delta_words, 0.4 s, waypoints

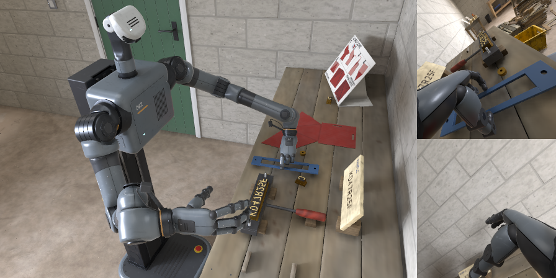R -3 593 549, 68 16 71, 73 -13 -67, 96, tips 17 -13 122, 29 106 123, 6 107 125, -18 107 121. L 268 1027 1145, 0 100 -1, 17 1 98, 31, tips 15 -15 111, 27 -79 112, 6 -45 64, -14 -42 57. Base. Camera 1056, -5 60 80, 100 8 0

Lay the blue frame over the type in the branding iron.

R left 1 tipaway 0 L left 4 up 38 near 6 ccw 2 close 15t505474491i498526488m500500500r500500500 B500500500
